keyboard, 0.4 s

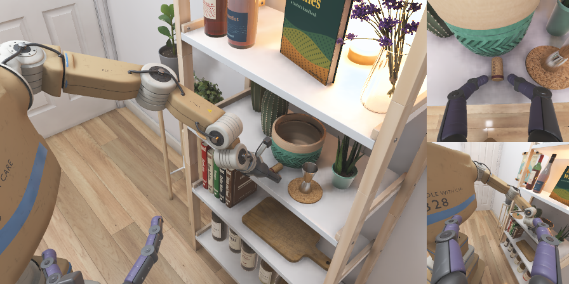R -150 426 286, -23 16 96, 96 -15 25, 126, tips 0 -74 146, 0 74 147. L 165 808 787, 54 71 45, 64 1 -77, 34, tips 0 26 146, 0 -25 146. Camera 826, -1 66 75, 100 1 0

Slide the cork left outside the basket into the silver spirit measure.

L> d1 f1 w1 x5 thumb 0 -4 0 index 0 4 0
